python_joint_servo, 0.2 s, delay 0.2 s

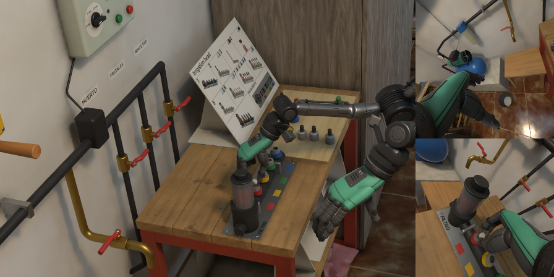R joints 34 16 -18 84 22 -71 7, 606 -169 848, -1 5 -100, 98 18 0, 7, tips 15 34 124, 24 57 126, 6 55 125, -10 43 56, -22 42 51. L joints 55 86 -36 132 67 -81 55, 428 305 1075, 0 0 -100, -99 -17 0, 96, tips 15 12 123, 21 -106 124, 4 -106 125, -13 -107 122, -28 -104 102. Torso joints 283. Base. Camera 594 1346 1970, 7 -84 -54, -99 -1 -11
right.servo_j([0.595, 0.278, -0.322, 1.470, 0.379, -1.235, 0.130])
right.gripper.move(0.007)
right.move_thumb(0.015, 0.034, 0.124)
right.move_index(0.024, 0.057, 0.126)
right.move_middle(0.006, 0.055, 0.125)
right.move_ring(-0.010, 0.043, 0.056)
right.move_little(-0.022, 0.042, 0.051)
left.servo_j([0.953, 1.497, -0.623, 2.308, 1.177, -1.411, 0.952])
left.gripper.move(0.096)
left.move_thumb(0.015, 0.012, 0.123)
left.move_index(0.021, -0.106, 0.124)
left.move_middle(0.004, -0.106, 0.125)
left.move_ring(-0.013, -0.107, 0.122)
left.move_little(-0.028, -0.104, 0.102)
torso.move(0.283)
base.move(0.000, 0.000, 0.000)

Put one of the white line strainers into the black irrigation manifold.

right.servo_j([0.597, 0.278, -0.322, 1.473, 0.380, -1.238, 0.131])
right.gripper.move(0.009)
right.move_thumb(0.015, 0.033, 0.125)
right.move_index(0.024, 0.058, 0.126)
right.move_middle(0.007, 0.057, 0.125)
right.move_ring(-0.010, 0.043, 0.057)
